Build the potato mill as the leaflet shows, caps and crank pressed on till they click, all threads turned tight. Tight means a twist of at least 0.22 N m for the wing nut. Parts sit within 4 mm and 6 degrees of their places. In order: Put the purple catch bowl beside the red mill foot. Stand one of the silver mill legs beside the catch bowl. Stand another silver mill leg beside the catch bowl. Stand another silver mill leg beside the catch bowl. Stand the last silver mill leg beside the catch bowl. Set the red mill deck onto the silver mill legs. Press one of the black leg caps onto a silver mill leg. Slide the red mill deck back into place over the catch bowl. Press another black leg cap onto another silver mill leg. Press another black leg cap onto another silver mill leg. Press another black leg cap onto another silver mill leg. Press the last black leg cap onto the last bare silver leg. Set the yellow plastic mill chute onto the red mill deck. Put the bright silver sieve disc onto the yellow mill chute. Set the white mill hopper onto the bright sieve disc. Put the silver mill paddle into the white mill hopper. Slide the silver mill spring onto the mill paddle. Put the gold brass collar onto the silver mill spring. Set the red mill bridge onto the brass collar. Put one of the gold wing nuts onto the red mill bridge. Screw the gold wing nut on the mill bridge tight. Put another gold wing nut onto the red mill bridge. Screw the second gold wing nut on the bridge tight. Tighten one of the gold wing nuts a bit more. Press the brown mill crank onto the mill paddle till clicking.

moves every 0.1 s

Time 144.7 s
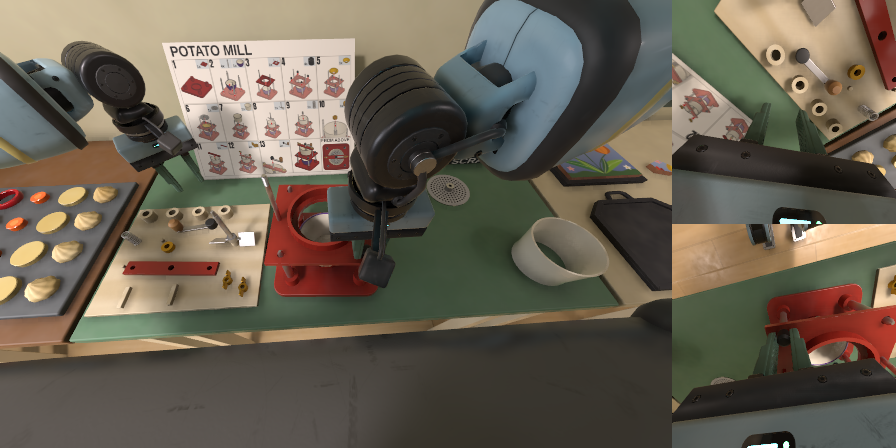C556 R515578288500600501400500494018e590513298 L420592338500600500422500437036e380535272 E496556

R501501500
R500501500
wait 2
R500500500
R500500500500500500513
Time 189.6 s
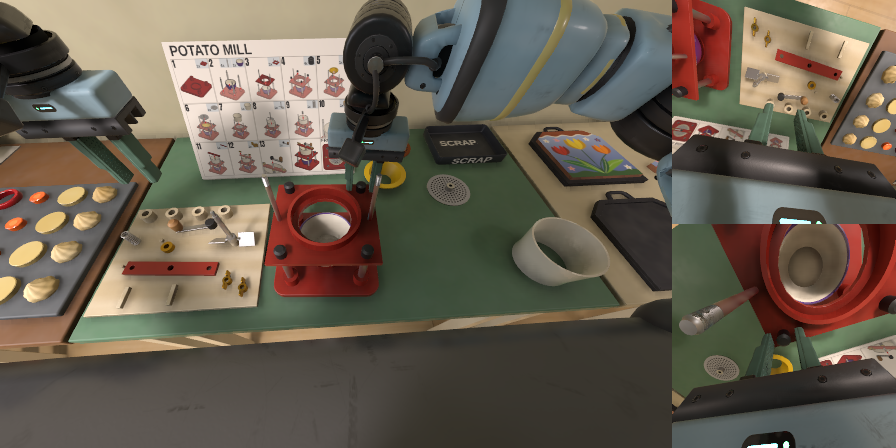C556 R514577322500600500401500511031e588525302 L430559309500600499400500494030e374525262 E496556

R503476504500500500497
R509478517500498499500
R516487530500496499496
R521503536500495500500e505501499
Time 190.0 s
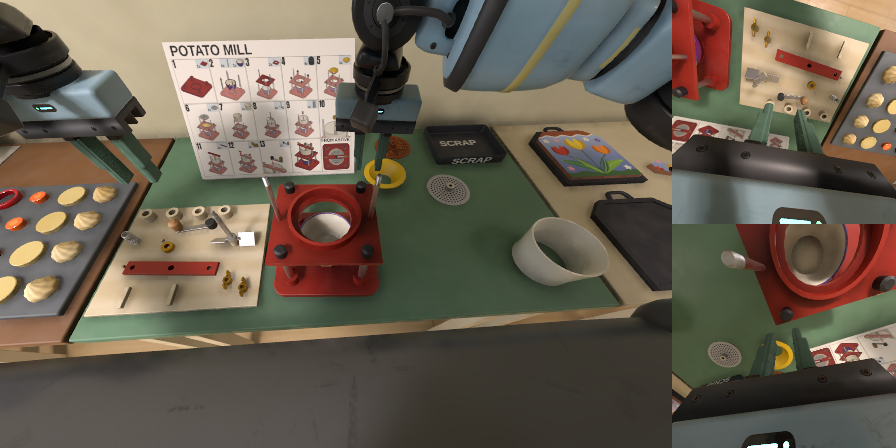C556 R518569329500600500400500508024e589522301 L430559309500600500400500494030e374525263 E496556

R522517538500495500496e505510501
R522523539500495500500e502515502
R521525538500495499497e498515503
R521526537501495499500e497515503
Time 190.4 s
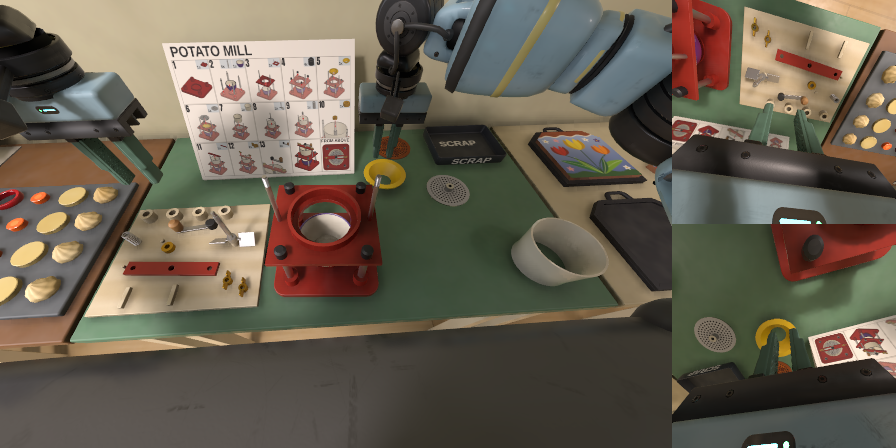C556 R528578346500600499400500500017e589527302 L430559309500600499400500494030e373525263 E496556

R519529535501495500500e494516504
R516534528501496500500
R511540520501497500500
R506538510
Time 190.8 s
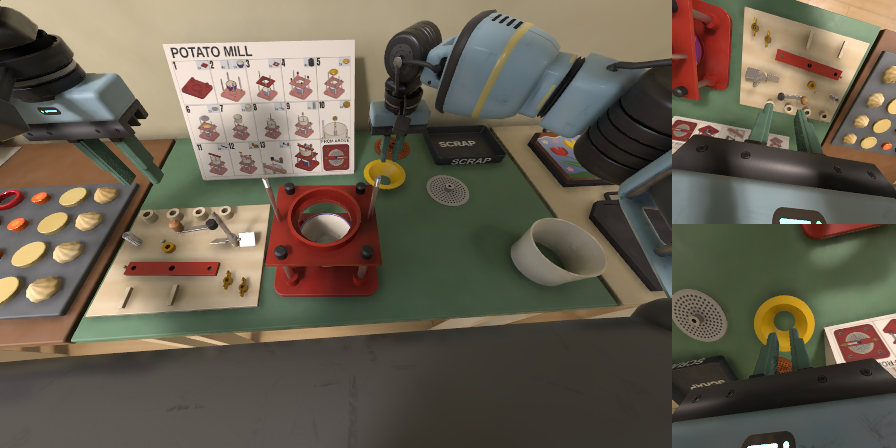C556 R535593359500600500400500494017e587536303 L430560310500600499400500494030e373525263 E496556

R502527504
R500514501
hold
hold
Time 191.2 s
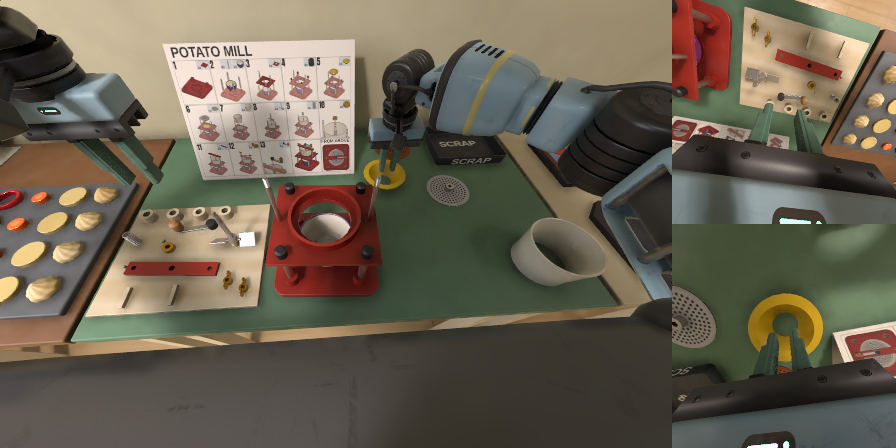C556 R535601360500600500400500494017e587540304 L430560310500600499400500494030e373525263 E496556

hold
hold
R499510501499500500500
R498521502
R499525501
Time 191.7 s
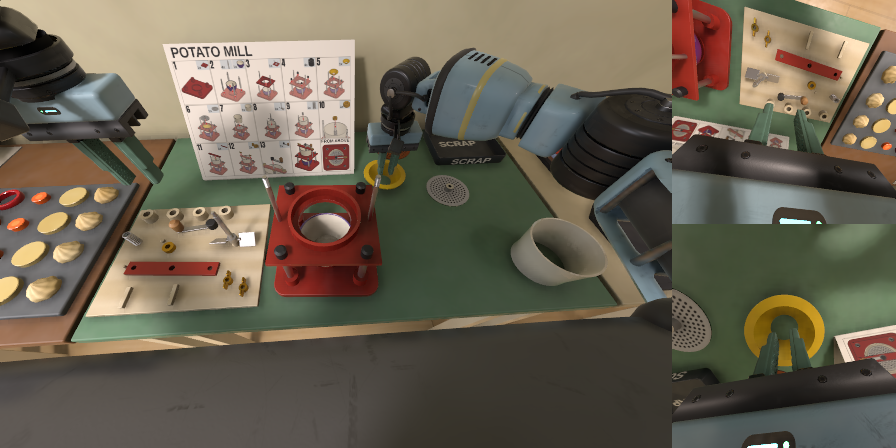C556 R535605360500600499400500494017e585542304 L430560310500600499400500494030e373525263 E496556

R500521500500500500514
R500512500
R500504500
hold
